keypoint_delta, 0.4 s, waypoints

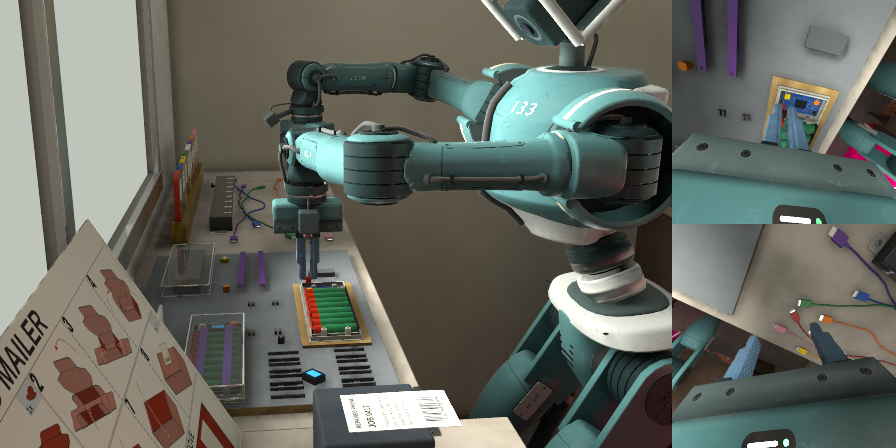R -58 353 1575, 0 100 0, -75 0 66, 70. L -47 433 1240, 0 100 0, 99 0 10, 7. Base. Camera 485, 0 27 96, 100 0 0

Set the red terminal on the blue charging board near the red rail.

L500517500492500499507500501
